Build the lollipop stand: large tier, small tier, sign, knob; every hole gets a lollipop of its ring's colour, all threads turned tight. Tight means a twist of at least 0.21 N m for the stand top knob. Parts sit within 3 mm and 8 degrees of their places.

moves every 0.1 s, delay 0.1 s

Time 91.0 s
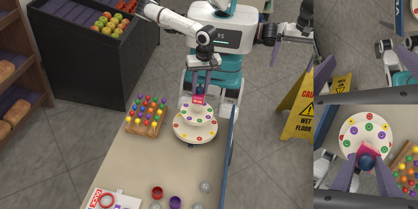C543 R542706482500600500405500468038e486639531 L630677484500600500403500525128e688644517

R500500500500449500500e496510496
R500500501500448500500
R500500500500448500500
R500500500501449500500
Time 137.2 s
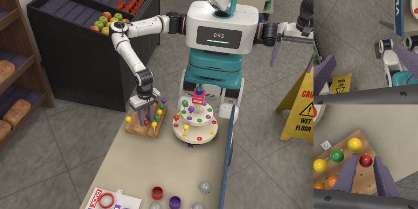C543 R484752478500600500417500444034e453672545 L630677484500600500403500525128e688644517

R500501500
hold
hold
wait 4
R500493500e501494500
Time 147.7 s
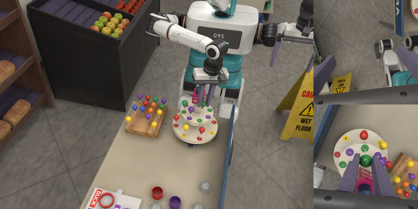C543 R545712467493600499401493489024e497649520 L630677484500600500403500525128e688644517

hold
R500506500499500500500
R501512500498500500500
R501515500
R500515500
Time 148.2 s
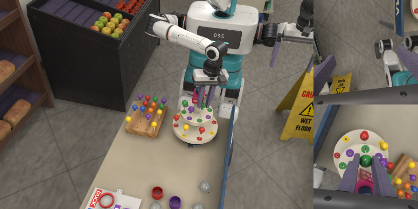C543 R545715467493600498401492489024e496651520 L630677484500600500403500525128e688644517

R499513500
R499511500
R500508500
R500504500500500501510
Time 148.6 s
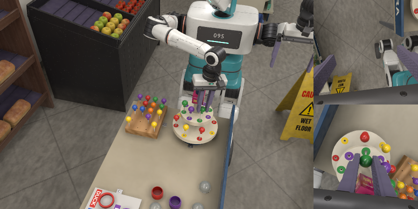C543 R545721467493600498401492489024e495653519 L630677484500600500403500525128e688644517

R500502500500500501506
R500501500500500500500
hold
hold
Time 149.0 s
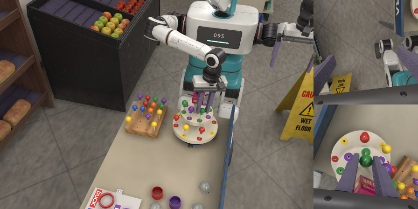C543 R545722467492600498401492489034e495653519 L630677484500600500403500525128e688644517

hold
hold
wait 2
R500492500
R500482500
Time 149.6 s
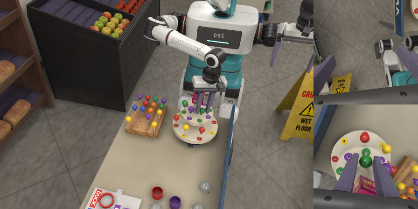C543 R545722467492600498401492489030e495652519 L630677484500600500403500525128e688644517

R499469499
R496462500500499500503
R485470499500496499500e495486508
R471485498501494499500
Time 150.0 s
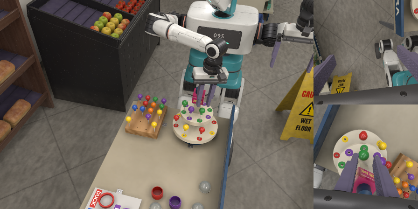C543 R544708467493600497401492488030e495647522 L630677484500600500403500525128e688644517

R459502498501492499500
R453515499501490498500
R452523501502490498500
R455529502501491499500
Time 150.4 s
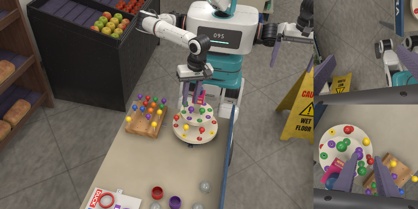C543 R525710466495600498403495475033e480651527 L630677484500600500403500525128e688644517

R459535504501492499500
R463538507501492499500
R465539510501492498500
R467539513501493498500
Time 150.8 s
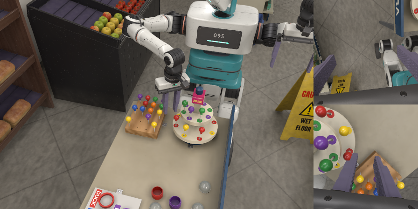C543 R507726468498600499408498462033e466660533 L630677484500600500403500525128e688644517

R470539516500493499500
R475536517500494499500e479514519
R484527512500496499500
R493518506500498500500
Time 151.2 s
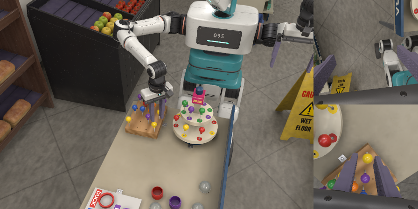C543 R496741474500600500411500454033e458666539 L630677484500600500403500525128e688644517

R498510502
hold
hold
R501499500
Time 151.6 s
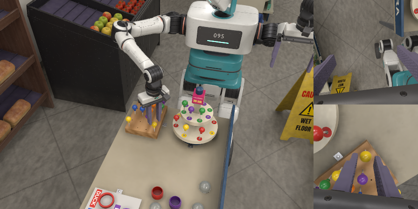C543 R494746476500600500412500452033e457668541 L630677484500600500403500525128e688644517

R501500500
R500506500
R500513500
R500515500
R500513500
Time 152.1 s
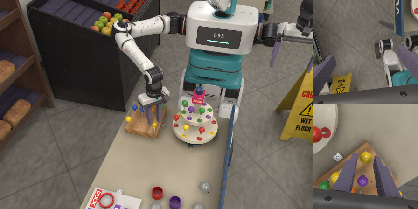C543 R494749476500600500412500452033e457670540 L630677484500600500403500525128e688644517

R500507500
hold
R500501500
R500501500500500500487
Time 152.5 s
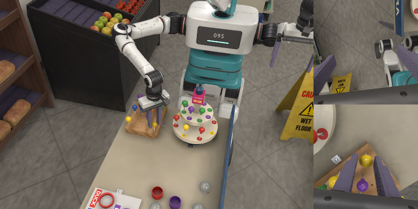C543 R494752476500600500412500452033e457671540 L630677484500600500403500525128e688644517

hold
hold
hold
hold
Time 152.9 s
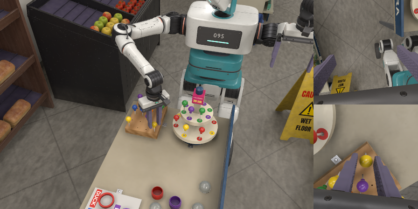C543 R494752476500600500412500452025e457671540 L630677484500600500403500525128e688644517

hold
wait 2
R500493500
R500483500
R500469500
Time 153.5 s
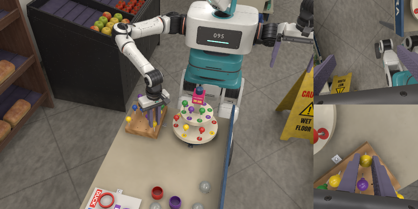C543 R494749476500600500412500452024e457670540 L630677484500600500403500525128e688644517

R502458499
R509454495501498500500
R519455489500496501500
R529462484500495501500e524479481
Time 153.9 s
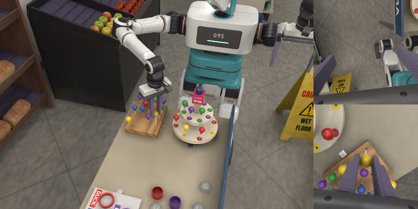C543 R497732474500600500413500450024e458664540 L630677484500600500403500525128e688644517

R537469481499494501500
R540472480499493501500
R541474481499493501500
R544478482499493501500
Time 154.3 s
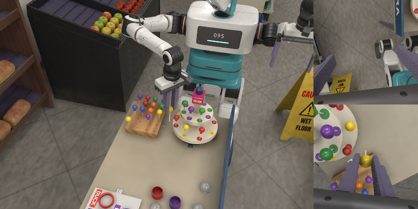C543 R516716465498600499419498441024e475655528 L630677484500600500403500525128e688644517

R546483483498492501500
R549490485498492501500
R551496489498492501500
R551501496499492501500
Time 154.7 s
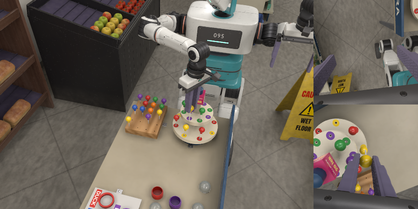C543 R538711459497600497427495432024e493653520 L630677484500600500403500525128e688644517

R549505503499492501500
R542518510498493501500
R534531515499494500500e509506496
R524539517500495500500
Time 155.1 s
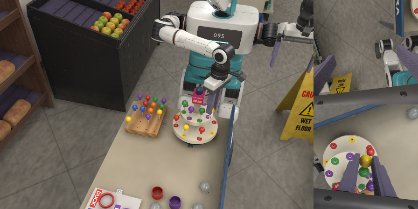C543 R555717462495600495434493425024e502654517 L630677484500600500403500525128e688644517

R515539516500496500500
R509530512
R504519506
R501509503500500500500
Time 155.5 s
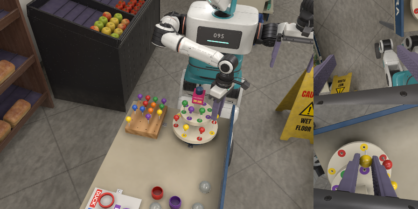C543 R561732468495600494438493422024e503659515 L630677484500600500403500525128e688644517

R500503501
hold
hold
R500506499
R500512499500500501500
